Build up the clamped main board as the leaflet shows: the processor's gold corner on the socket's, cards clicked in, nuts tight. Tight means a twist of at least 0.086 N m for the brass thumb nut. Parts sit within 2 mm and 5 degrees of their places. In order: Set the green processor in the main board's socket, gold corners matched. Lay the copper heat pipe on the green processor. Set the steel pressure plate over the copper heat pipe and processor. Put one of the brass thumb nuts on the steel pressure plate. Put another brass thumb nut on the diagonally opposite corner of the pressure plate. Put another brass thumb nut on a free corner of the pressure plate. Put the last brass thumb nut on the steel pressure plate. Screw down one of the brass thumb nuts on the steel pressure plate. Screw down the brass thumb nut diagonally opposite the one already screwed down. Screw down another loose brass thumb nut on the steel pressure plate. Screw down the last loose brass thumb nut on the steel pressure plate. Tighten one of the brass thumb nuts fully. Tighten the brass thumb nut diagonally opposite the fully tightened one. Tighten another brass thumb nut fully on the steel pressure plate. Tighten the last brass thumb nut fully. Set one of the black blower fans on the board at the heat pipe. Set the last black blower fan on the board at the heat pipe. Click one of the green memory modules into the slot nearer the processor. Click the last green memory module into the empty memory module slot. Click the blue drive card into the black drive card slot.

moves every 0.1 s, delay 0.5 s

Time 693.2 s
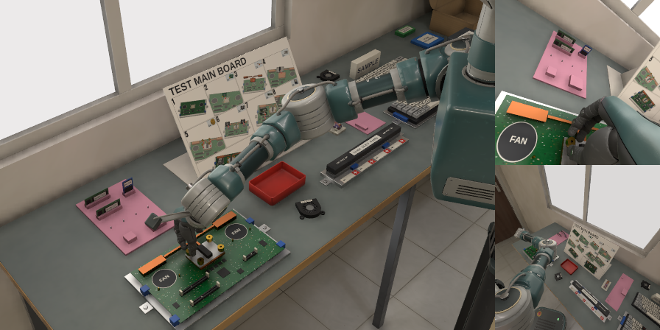C538 R463731474502600495450505587008t512533625i524557625m506557624r490543556l478542551e531670515

R518499500499444499500i500501500r500500502l500499504e512483533
R517499499499449500500r500500502e507479523
R515499499499453500500r500500502l500501503
R514499499499457500500r500500502l501500502
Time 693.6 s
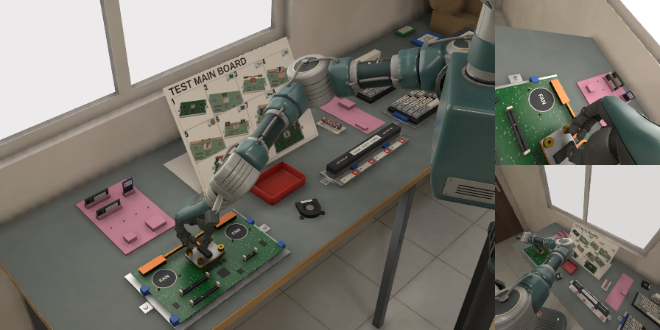C538 R469729475506600501402506518015t514531624i524561625m506561625r490540560l478540554e534665539

R513499500499459500500r500500502
R511500500500460500500
R506503499500460499500r500500501
R502505498500459499500
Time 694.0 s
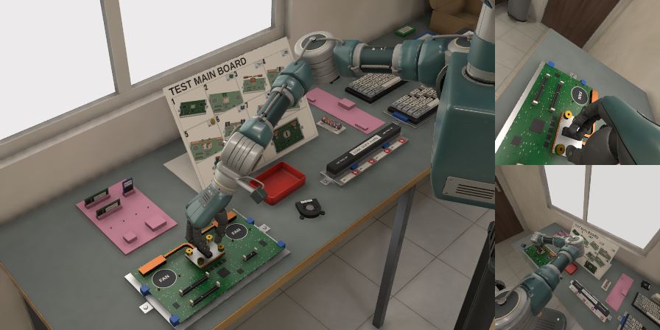C538 R476730476505600508418509444016t515531624i524563625m507562625r490540563l478539558e539658552

R501507499500456500500e494528475
R502508499500449500500e490527464
R503508499500453500500e487515463
R501504498500472500500
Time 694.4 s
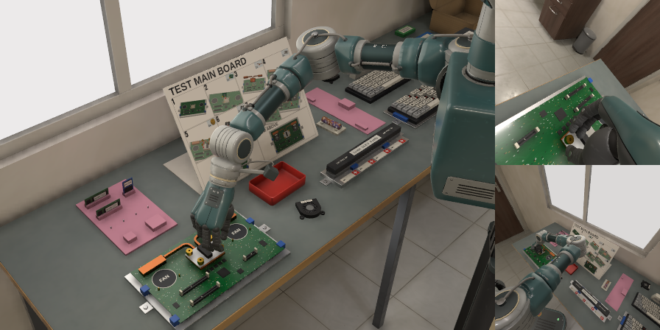C538 R481730477501599510462510408016t515531624i524563625m507562625r490540566l479539560e540656555

hold
hold
hold
R501500500
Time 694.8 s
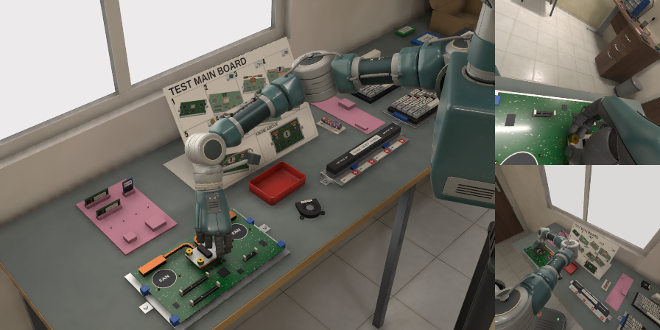C538 R481733477496599510527511404016t515531624i524563625m507563625r490540566l479539560e537666545

R501500499500501501500t500504500i500496500m500496500
R501500499500504501500t500505500i500495500
R500500498500509500500i500495500m500496500
R500500498500517500500t500501500i500499500m499500500
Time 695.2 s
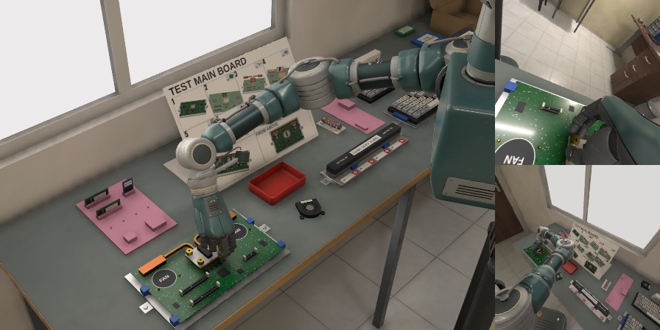C538 R481734477495599510542511410016t515531624i524563625m507563625r490540566l479539560e535667539

R500500498501527500500t501505498i499499499m499498499r500500499l500501499
R500500499500539500500t501506498r500500497l500500497e511496525
R499500498500546501500t500507498i499497499m500496499
R499499498500546501500i500496499r500500497l501500497
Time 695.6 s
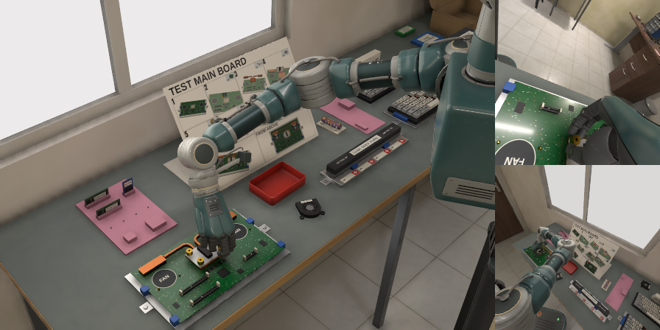C538 R481734477495599510538511408010t515534624i524559626m507560625r490540566l479539560e535667540

R499499498499544501500t500508498i499495499m500496499r500500497l501501497e510500516
R498500500499544501500t502510497m500495498e515519511
R497500502500546501500t504513496r500500497l500500498e520540502
R497502502500549500500t504515495i500497499m499496498l500500498e520547492
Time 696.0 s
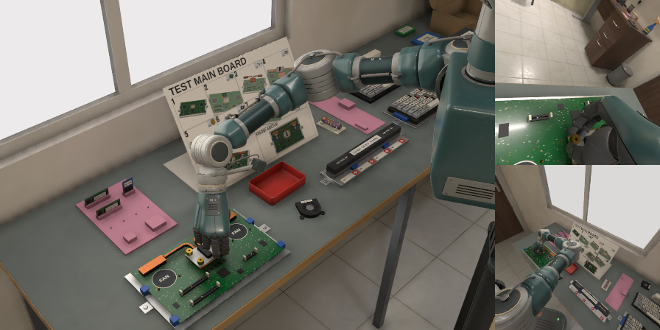C538 R481734477499599511495511401008t515536624i523559625m506559625r490540564l479539558e539667547

R498501502500552500500t502515495i500496498r500501497l500500498
R498501502501544500500i499495498l500501498
R498500502501525500500t500514495
Rr499501499l500501499
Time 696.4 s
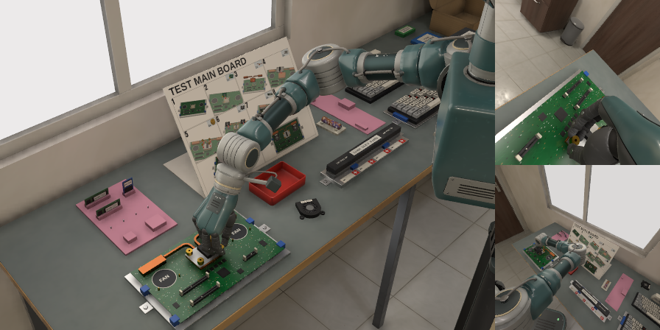C538 R481734476503600508437508423007t514535624i523556625m507557625r490540561l479540555e544667555

hold
hold
R498500501501497500500t500508497i500498499m500498499
R498500501501492500500t500501500i500499500m500499500
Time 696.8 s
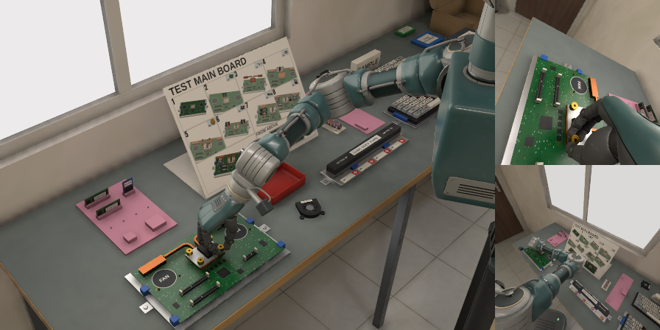C538 R481734475506600503404507475006t516535624i524556625m506557624r490541558l479540552e549682551

R499496501501479500500t500499500i500501500m500501500
R500493501502466499500t500499500i500502500m500502500
R501494501502457499500t499499499i500503500m500503500
R501497499501454499500t500499500i500502500m500503500
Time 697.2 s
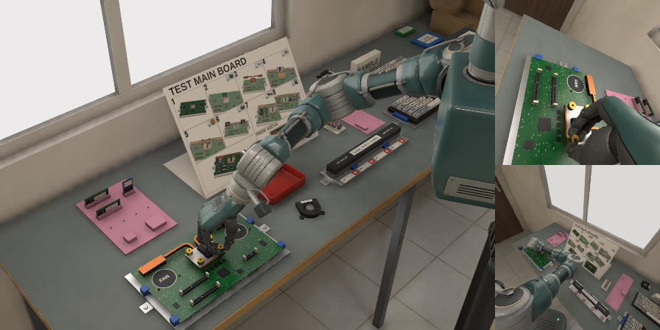C538 R481734475506600503403507477006t516535624i523556625m506557624r490542557l478541552e549683550

R501499499500453499500
R501500499500453499500t500499500
R502501499500452499500i499500499
R502503499500451500500
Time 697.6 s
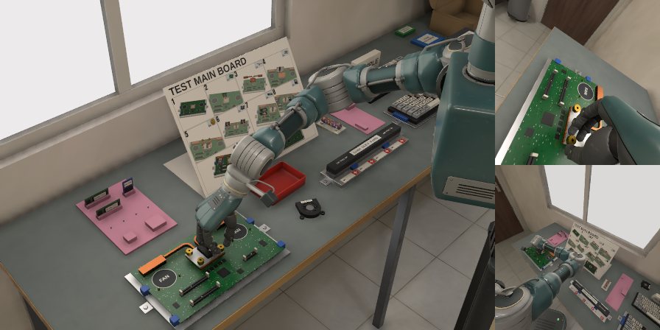C538 R480732476505600507417508445011t517533625i524559625m506558624r490542557l478541552e549679553

R502504499500450500500i499499499
R502505499501451500500i500498500r501500500
R502503499501466500500
R501501499500485500500
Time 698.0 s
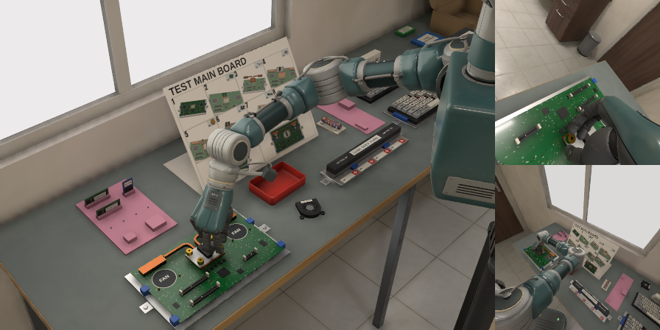C538 R480732476501599511469510406014t516531624i524561625m506560624r490542557l478541552e545673553

hold
hold
R501500499501503500500t499501500i500500501m501501501r499499507l500498506
R501500498501508500500t499504500i500497501m501497501r499499509l500498508
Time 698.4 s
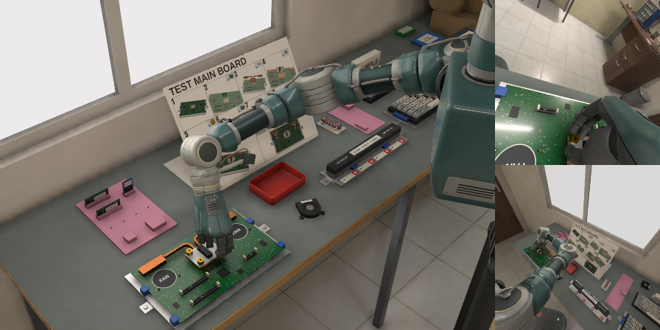C538 R481734476495599510536512407014t516531624i523561625m506561624r490542557l478541552e538673541

R501500498500516500500i500496500
R501499498500524500500t499504500i500496500m500495500e508502517
R500500499500536500500t500502499i500498499m500499499
R500500499500547500500t501507498i499496499m499497499r500500499l501500499
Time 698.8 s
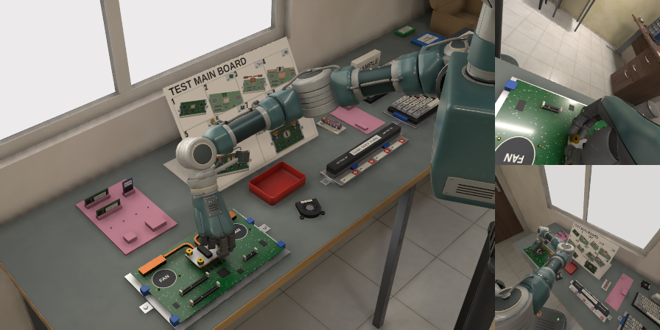C538 R481734476494599510542511410014t516531624i523560625m506561624r491541557l478541552e537672538

R500500499499551500500t502512496i499494498m499495498r500500497l501501497e519507525
R500500499499551501500t502514495i498493497m499494497e522523513
R498500500500551501500i499493498m500493497r500500497l501501497e525537501
R497501502501552501500t504514496i499496499r500500497l501500498
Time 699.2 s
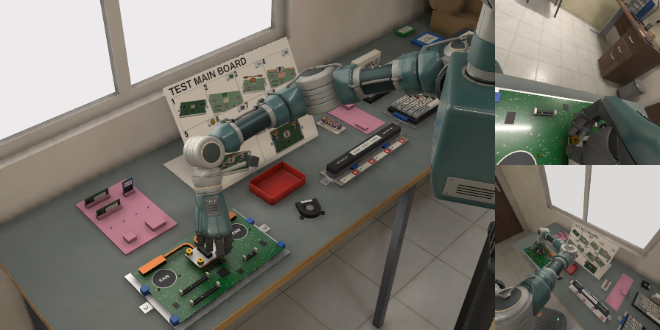C538 R481734476497599511516512402009t515534625i524558626m507558626r490541566l478539560e539673542

R498502502501553500500l500500498
R498501501501553500500t501514496i499494498r500500497l500500498
R499501501500537500500
R499501501500517500500m499495498r500501497l500501498
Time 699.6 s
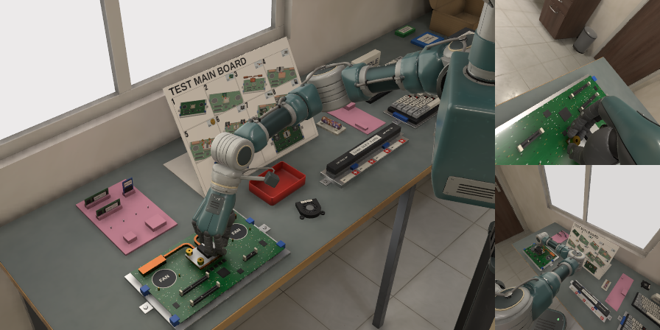C538 R481734475503600509448509415006t514535624i523554624m506558625r490541563l479540557e547677552

R499500501501504500500
hold
Rt500512496i498496499m500496499r500501499l500500499
R499501501501498499500t500505498i499498499m500499499
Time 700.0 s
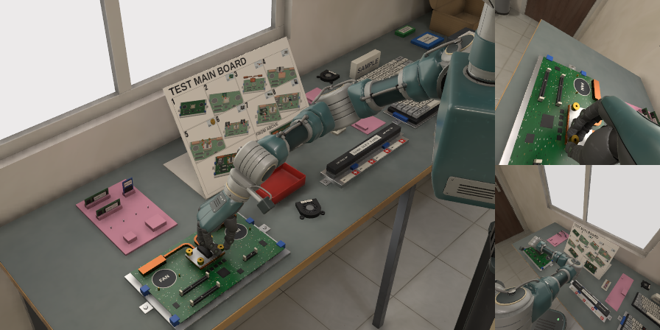C538 R481734475507600504405508471006t517535624i524555625m507557625r490541560l479540554e553689548

R500500501501494499500t500499500i500501500m500501500r500500501l500500501
R500497501501481499500r500499501l500500501
R501494500501467499500t500499500i500502500m500502500
R501494500501457499500t499498500i500502500m500503500
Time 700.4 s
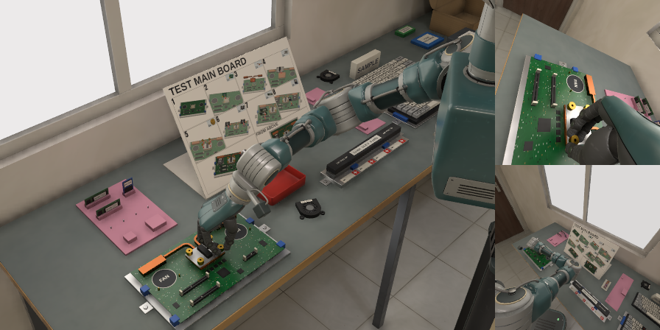C538 R481734475507600503403507478006t517535624i524555625m506556625r490541558l478541553e553691546

R501496499500453499500t500497500i500503500m500504500
R501498498500451499500t500498500i500501499
R502499498500450500500i500501499
R502501498500449500500i500500499
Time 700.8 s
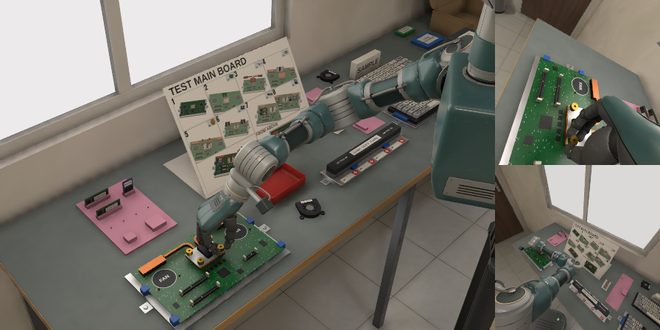C538 R481733475507600505408508461010t517532625i524557626m506557625r490541558l478541553e553689548

R502503498500450499500
R502504499500451499500
R501504499499452499500t499500500i500502500r500500502l500500501
R501503499499466499500i499502501m500501501r500498503l501499504
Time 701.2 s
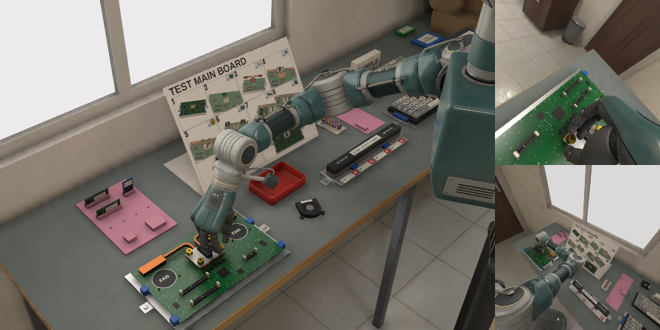C538 R480732476503599511452511413016t517530625i525561625m506561625r490541558l478541553e549682551

R501501498500485500500r500498503l501500503
Rm500501500r500498503l500500503
Rt499501500r500500502l500500502
Rt499503500i500497500m500498500r500501504l501499503
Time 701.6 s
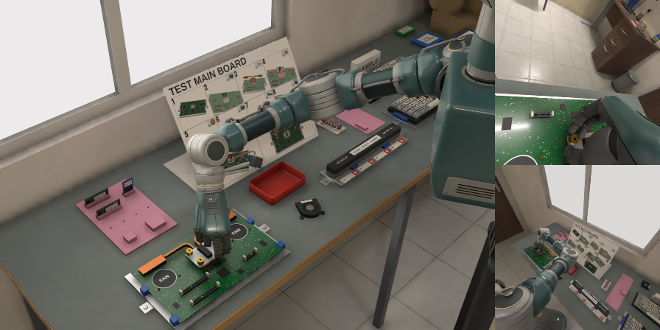C538 R481733476497599511521512403016t517530625i525561625m506561625r490541558l478541553e542678543

R501500499500502500500t499506500i500494500m500496500
R501500499500505500500t500506500i500494500m500495500
R501500499500513500500t500503500i500497500m500498500
R501499499500522500500t501505498i499498499m500499499
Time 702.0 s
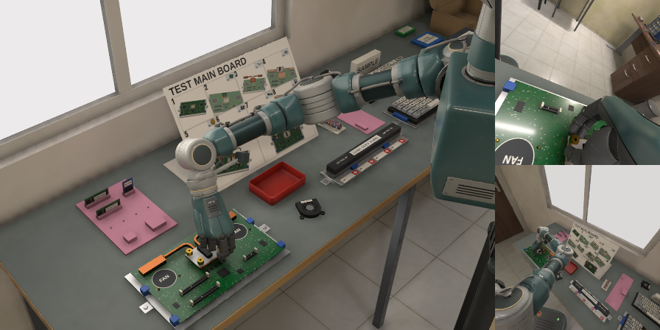C538 R481734476495599510541511410017t516530625i524563626m506562625r490539562l478540557e538676536

R501500499500534500500t501511496i499496498m500497498r500501498l500500497
R500500498500545501500t502513495i499495497m500495497r500500497
R500499498500550501500t501509497i499496498m500496498r500500497
R500499498499551501500r500500497l501500498e520513518
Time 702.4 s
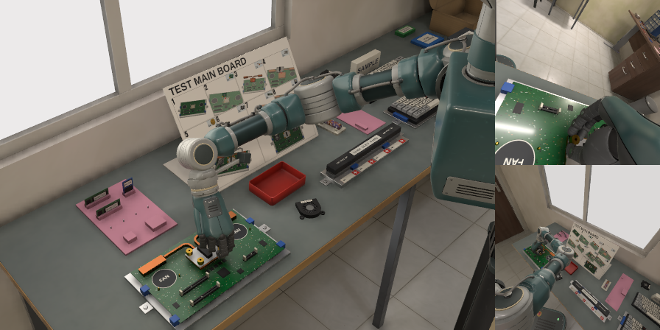C538 R481734476496599510537511408009t515534625i524558626m506559625r490540566l479539559e538676537

R499499499499551501500t501509497r500500497l501501498e519519508
R497500501500552500500t503510497r500500497l501501498
R496502502501553500500t504512496i500499500m499495498r500500497l500500498
R498502501501553500500t502513495i500497499m499495498l500500498
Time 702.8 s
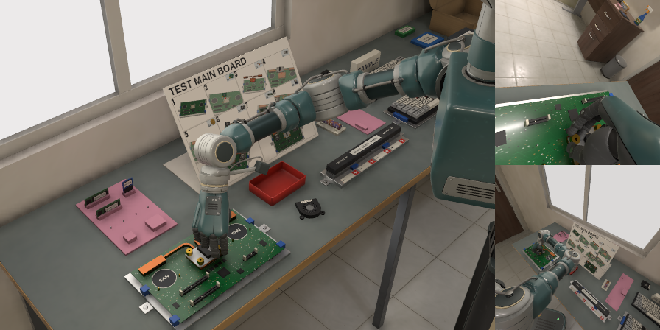C538 R481734476500599511484511402007t515536624i524557625m506559624r490540563l479540557e545680545

R499501501500541500500r500501497l500500498
R499500501500521500500t500513496i499496499l500501498
R499500501
Ri499497499r499501499
